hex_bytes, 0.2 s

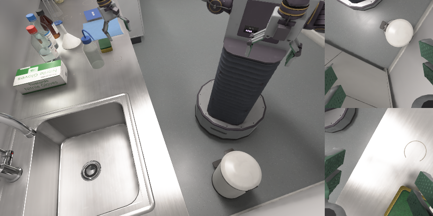R -262 517 859, 20 98 -8, -86 13 -50, 100. L 330 406 482, 0 100 0, 88 0 -47, 112. Camera 1529, -5 82 57, 100 6 0

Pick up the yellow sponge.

63F96674068E7989051BA800800800800800800000
